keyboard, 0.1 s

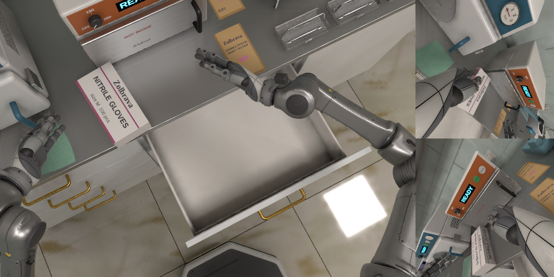R -14 830 315, -95 6 -31, -27 35 90, 40, tips 30 104 101, 29 155 105, 5 166 110, -19 156 105. L -298 764 208, 78 10 62, 48 -73 -49, 38, tips 30 -104 101, 28 -151 109, 5 -166 110, -19 -157 105. Camera 1884, 0 97 22, 100 0 0

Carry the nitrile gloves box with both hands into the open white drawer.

R> a24 f1 s1 k3 q1 l2 L> d3 f7 w9 k2 l1
